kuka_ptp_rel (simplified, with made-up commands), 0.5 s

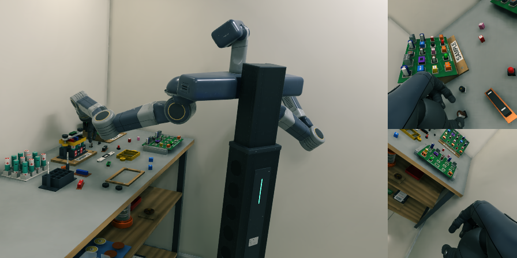R joints 107 62 -54 118 98 -101 -28, 296 -370 162, 0 0 -100, 82 57 0, 11, tips 14 28 124, 15 66 125, 7 43 74, -10 40 66, -21 39 60. L joints 42 73 -63 44 87 -70 -50, 652 327 44, -1 0 -100, -74 68 0, 16, tips 15 -25 125, 15 -69 126, 7 -43 74, -10 -40 66, -21 -39 60. Torso joints 517. Base. Camera -1181 1041 650, 79 -56 -26, -56 -82 9

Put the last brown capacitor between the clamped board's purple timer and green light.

R: PTP_REL {A1 -0.05, A2 0.02, A3 -0.02, A4 -0.02, A5 -0.03, A6 0.03, A7 0.03}
R: GRIP(11.5)
L: PTP_REL {A1 -0.28, A2 -0.16, A3 0.24, A4 -0.86, A5 0.24, A6 0.08, A7 -0.48}
L: GRIP(14.7)
L: SET_thumb({thumb_x -0.1, thumb_y -2.0, thumb_z -0.5})
L: SET_index({index_x -0.4, index_y 1.2, index_z -0.9})
